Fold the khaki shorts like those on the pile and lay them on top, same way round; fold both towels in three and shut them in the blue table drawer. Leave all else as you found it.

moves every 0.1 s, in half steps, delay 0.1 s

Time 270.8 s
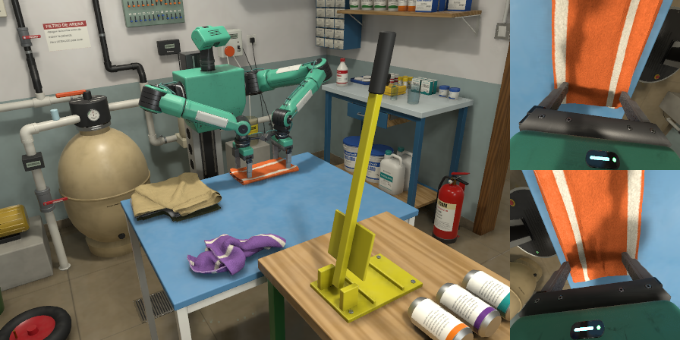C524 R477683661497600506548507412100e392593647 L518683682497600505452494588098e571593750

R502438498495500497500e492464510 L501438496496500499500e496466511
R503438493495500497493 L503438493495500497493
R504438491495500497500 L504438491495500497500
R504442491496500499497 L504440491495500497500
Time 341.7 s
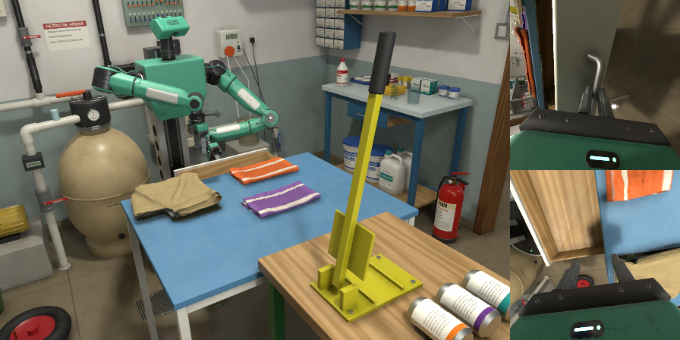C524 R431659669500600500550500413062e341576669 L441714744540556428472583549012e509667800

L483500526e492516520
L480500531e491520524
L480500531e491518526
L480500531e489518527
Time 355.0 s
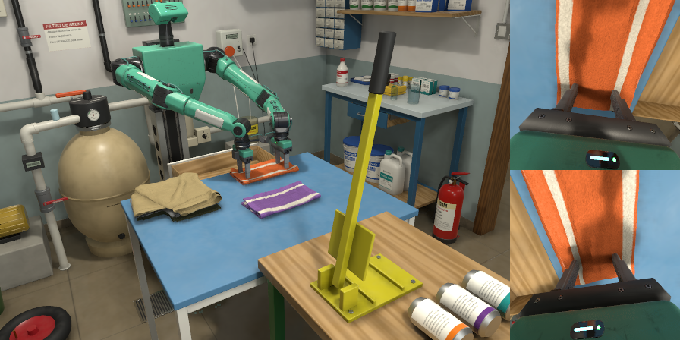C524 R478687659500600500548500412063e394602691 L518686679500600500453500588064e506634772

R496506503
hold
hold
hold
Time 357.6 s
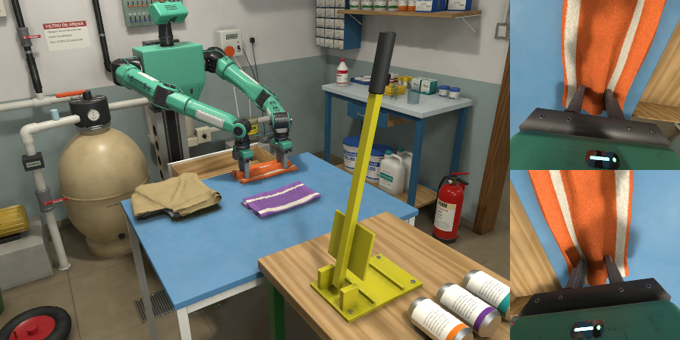C524 R478687660500600500548500412038e394603691 L518687679500600500452500588038e506634772

hold
R494502501500500500495 L498504500500500500495
hold
R496502501502500500497 L496504503500500500497
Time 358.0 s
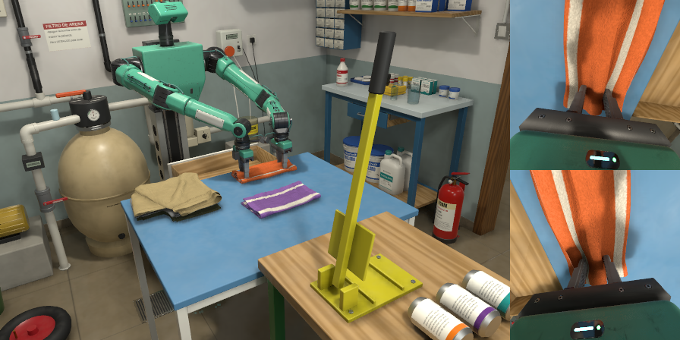C524 R478687660500600499548500412033e394602691 L518687679500600500452500588034e506634772

hold
hold
hold
R494504501500500500495 L496504503502500500495
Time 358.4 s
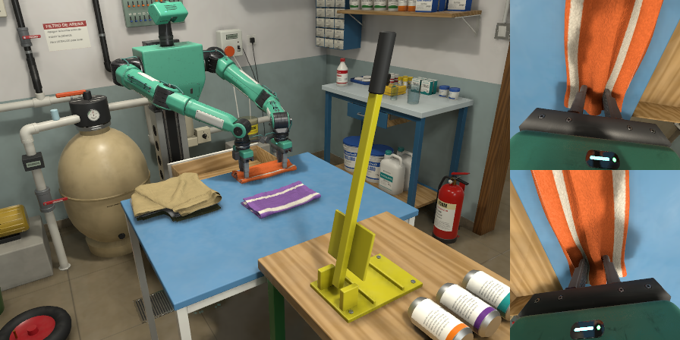C524 R478687660500600500548500412031e394603692 L518687679501600500452501588031e506634772

hold
R494502501500500500497 L498504500500500500496
hold
hold
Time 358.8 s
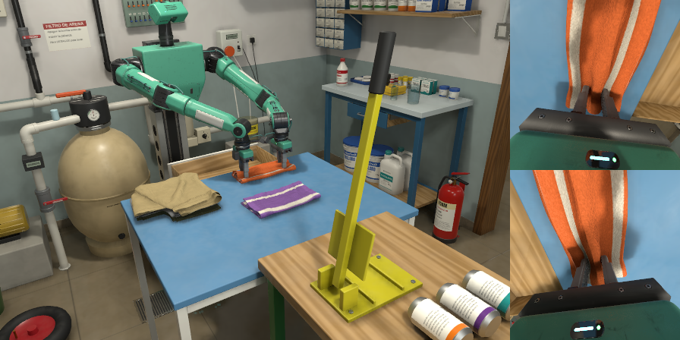C524 R478687660500600500548500412025e394603691 L518687679501600500453501588024e506634772

hold
R496504501500500500495 L498504502500500500495
hold
R496502503500500500495 L496504503502500500495
hold
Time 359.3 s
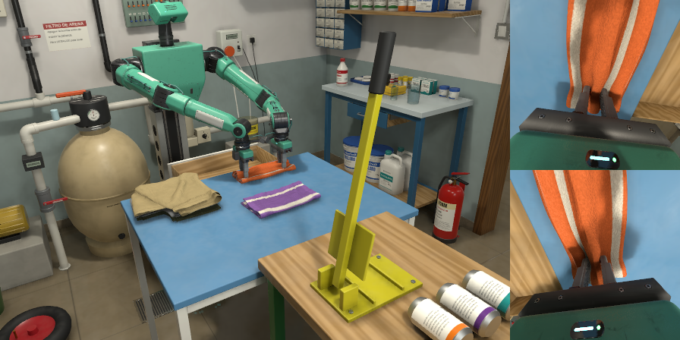C524 R478687660500600500548500412020e394603691 L518687679501600499453501588018e506634772

hold
hold
R496502501500500500495 L498504502500500502495
hold
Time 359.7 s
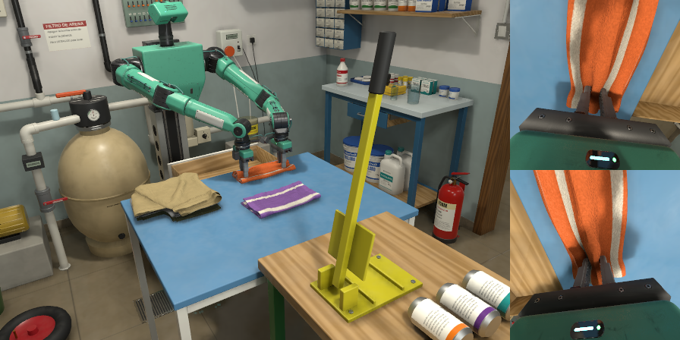C524 R478687660500600500548500412018e394603691 L518687679500600500453500588016e506634772

hold
hold
R494502501500500500495 L498504502500498500495
hold
L496504503502500500505
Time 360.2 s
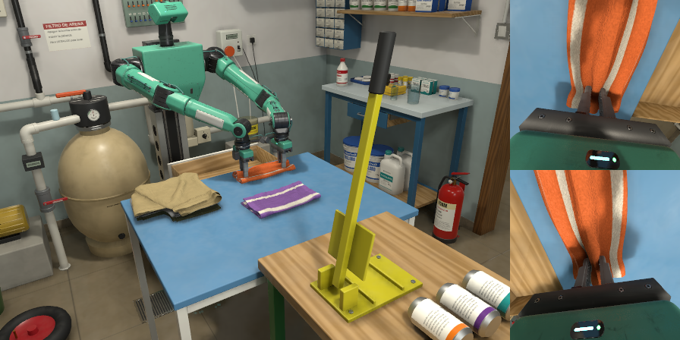C524 R478687660500600500548500412017e394603691 L518687679500600499452501588015e506634772

hold
R496504501500500500495
hold
R496502501500500500505
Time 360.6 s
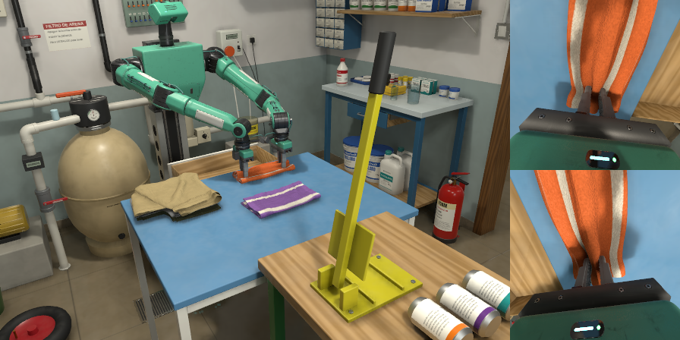C524 R478687660500600500548500412016e394603691 L518687679500600500452500588015e506634772

hold
hold
R494486501500502500500 L496488503500502500500
R493468504500504500500 L495470505500504500500
R487448509500506500505 L488450513500506500505
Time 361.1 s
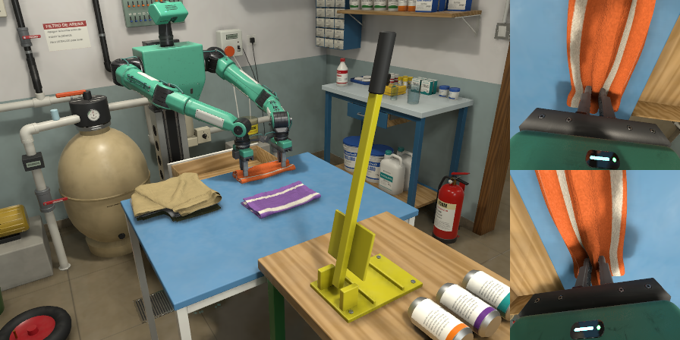C524 R478685660500600500547500412015e394602691 L518685679500600500453500588015e506634772

R480438520500506500500e472446471 L480438522500506500500
R470444535500504498505 L470444535500502500505
R461460547 L461460547
R456476554502498500500 L456476556
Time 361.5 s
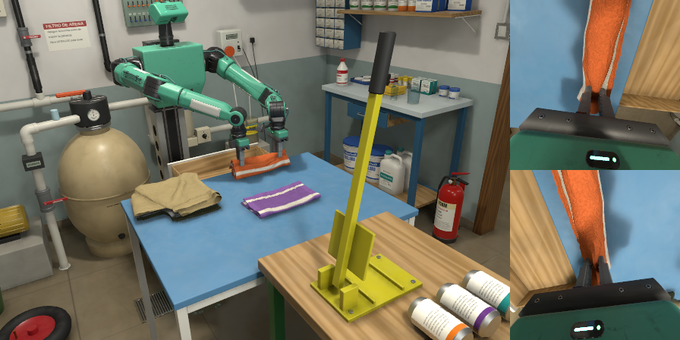C524 R472674666501600499544499410014e384587682 L512674686500600500456501590014e511634779

R456484556 L456484556
R454492556 L454494556
R453498559 L452498557500498500500e517506542
R452502557 L452502557e523494542
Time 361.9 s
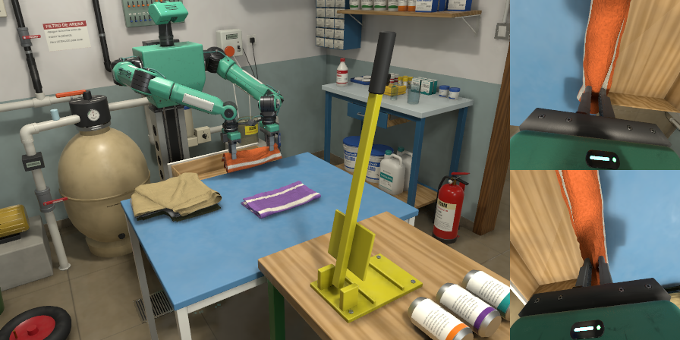C524 R463672678501600500545499411014e376581676 L503672698500600499455501589014e514637789

R452506557500498502500 L452506557e516500540
R454508554 L452510557e512506536
R454510554 L450510555e517496535
R454510554 L452512555e515496534
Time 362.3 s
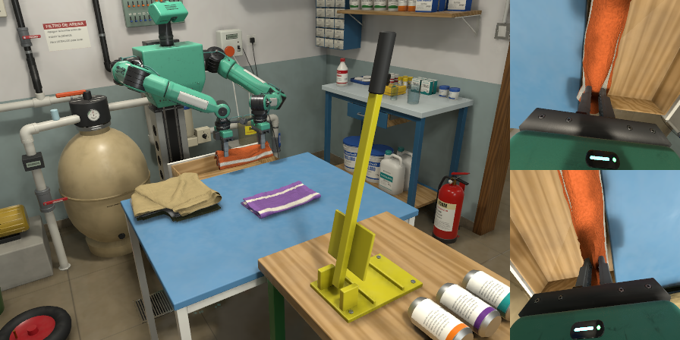C524 R454674688500600500546500411014e372578675 L494674709500600499455501589014e517637797

R454512554 L454512554500498500500e507506533
R454514556500498500500e489490496 L452514557
R456516554e493496497 L454516556
R456518554e493498497 L454518556
